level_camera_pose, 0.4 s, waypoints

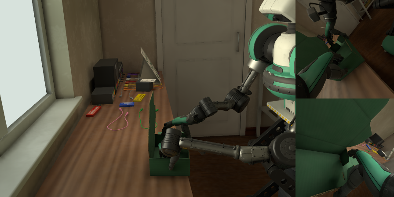R 99 555 1157, -15 98 9, -77 -18 61, 96, tips 15 -25 116, 21 117 117, 5 119 118, -12 120 114, -28 116 94. L 58 569 959, -15 97 19, -15 17 -97, 24, tips 15 -49 122, 21 -90 127, 4 -87 125, -12 -87 122, -27 -91 108. Base. Camera 1371, -1 30 96, 100 5 0
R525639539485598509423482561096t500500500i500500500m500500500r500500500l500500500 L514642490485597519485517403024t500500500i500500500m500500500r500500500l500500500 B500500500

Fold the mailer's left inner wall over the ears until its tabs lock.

R525641539489599508422487561096t501500500i500481507m500501500 L514642490489592538482536408004t502483492i500507500m500506499
